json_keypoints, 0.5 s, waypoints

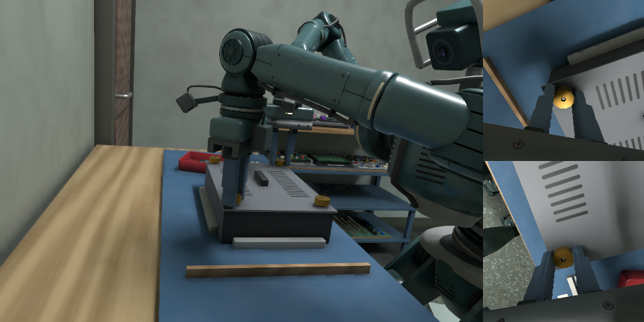R 384 -100 89, 0 0 -100, 100 -7 0, 23. L 534 134 87, 0 0 -100, -57 -82 0, 23. Base. Camera 648 643 272, -22 -94 -24, -97 20 10
{"right": {"points": [384.0, -100.4, 208.9, 362.3, -98.8, 88.9, 405.6, -101.9, 88.9]}, "left": {"points": [534.6, 134.3, 207.3, 522.0, 116.6, 87.4, 546.4, 152.0, 87.3]}, "base": [0.0, 0.0, 0.000]}

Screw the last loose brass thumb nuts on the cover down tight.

{"right": {"points": [384.6, -101.1, 208.9, 354.7, -100.3, 89.1, 413.1, -103.1, 88.7]}, "left": {"points": [535.7, 134.8, 209.4, 519.5, 110.5, 89.5, 551.2, 159.1, 89.4]}}
